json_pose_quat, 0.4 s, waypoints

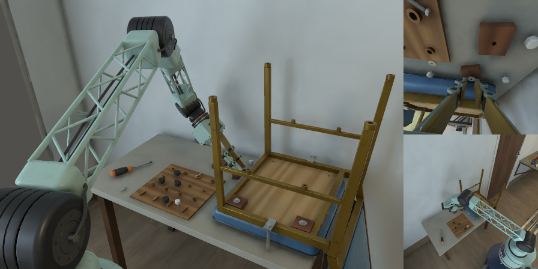R 687 -597 55, -53 -49 -69, 67 -74 1, 22. Base. Camera -447 -189 803, 87 -20 -44, -25 -97 -6
{"arm": {"position": [0.687, -0.597, 0.055], "rotation": [0.144, 0.859, 0.331, -0.363], "gripper": 0.022}, "base": [0.000, 0.000, 0.000]}

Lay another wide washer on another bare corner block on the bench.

{"arm": {"position": [0.688, -0.597, 0.048], "rotation": [0.145, 0.859, 0.332, -0.362], "gripper": 0.020}}
